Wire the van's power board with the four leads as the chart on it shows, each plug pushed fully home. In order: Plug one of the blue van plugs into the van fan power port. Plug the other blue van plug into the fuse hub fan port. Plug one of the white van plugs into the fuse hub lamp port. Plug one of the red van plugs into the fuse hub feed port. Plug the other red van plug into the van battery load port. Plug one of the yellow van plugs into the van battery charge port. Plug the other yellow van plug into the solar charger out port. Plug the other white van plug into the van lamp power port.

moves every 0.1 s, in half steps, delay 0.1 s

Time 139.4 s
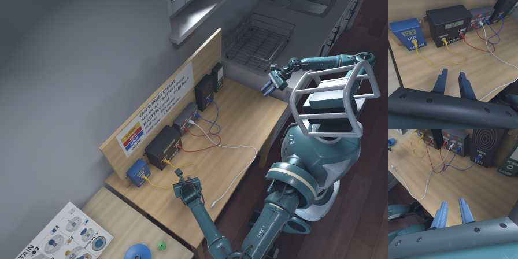C555 R575776503435574482474500596028e683724495 L472780379483574565597500525028e520726280

L550480484502520499500
L516492495502508499500
hold
hold
hold
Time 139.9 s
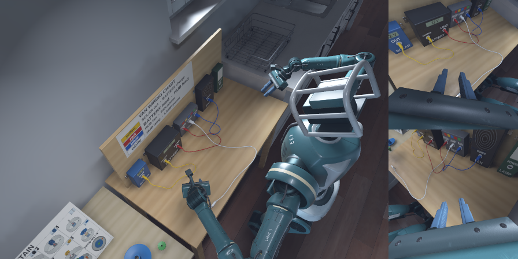C555 R575776503435574482474500596028e683724495 L483775375494574567600500509028e526724276

B506495500
B514487500
B521480499
B523478499
B519481500
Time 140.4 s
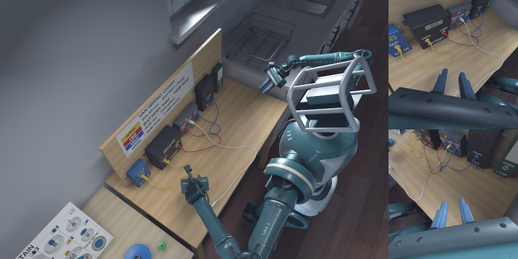C555 R574776510435574483474500597028e681724501 L481775382494574567600499509028e525724282

B511490500
hold
hold
hold
hold
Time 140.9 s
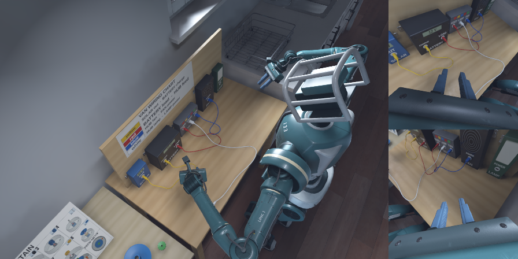C555 R572776517435574482474500597028e680724509 L480775390495574567600499509028e523724290

hold
hold
hold
R499500498
R492500496498498501500
